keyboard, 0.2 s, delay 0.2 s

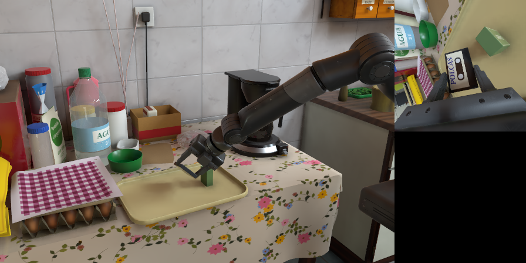R -31 515 1062, -61 72 33, 76 65 0, 63. Camera 605, 0 34 94, 100 0 0

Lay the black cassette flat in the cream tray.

> a5 f9 s3 i9 q4 l9 x3
